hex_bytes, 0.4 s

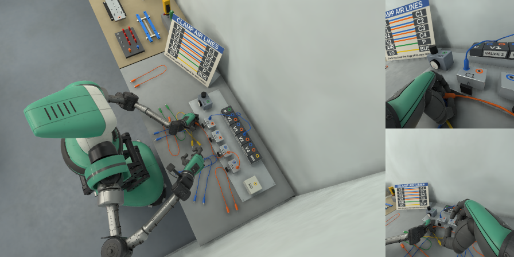R -9 1104 318, -24 71 66, 84 -19 51, 12, tips 18 27 106, 18 66 108, 6 43 74, -10 40 66, -22 39 60. L 32 1426 592, 46 89 -3, -29 12 -95, 4, tips 17 -31 107, 18 -59 109, 6 -43 75, -10 -40 66, -22 -39 60. Base. Camera 1425, 0 93 37, 100 0 0

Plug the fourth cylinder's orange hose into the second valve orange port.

800800800800800800DD48008008008008008008008008008008008008008008007EE803811800800800FFF81B75579C8238887968017FF7E08057F87D580A8007D3800800800
